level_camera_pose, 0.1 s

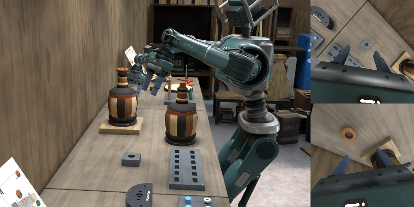R -130 509 1970, -24 91 -35, 82 -1 -58, 81. L -16 320 1315, -38 91 -18, -44 0 90, 71. Base. Camera 634, 1 27 96, 100 -2 0
R467627743476591465582499442081 L496580579462591482456500590071 B500500500

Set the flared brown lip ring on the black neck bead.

R462638750471591469573500432081
